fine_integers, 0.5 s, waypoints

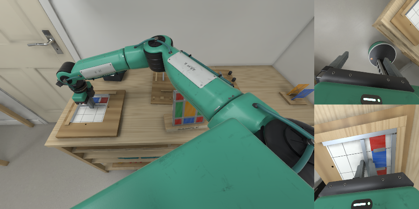R 640 89 34, 0 0 -100, 90 -44 0, 14. L 384 402 274, 0 0 -100, 0 -100 0, 110. Base. Head -28 52. Camera 121 -33 549, 54 -29 -79, -47 -88 0
63995,8899,3423,26633,16562,-8,1382,38376,40223,27356,31396,-1,-38,11000,0,0,0,-4892,9035

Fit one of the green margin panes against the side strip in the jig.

62053,9933,4223,26771,16499,-23,1382,38391,40152,27427,31406,-2,-27,11000,4,-10,8,-4768,9035
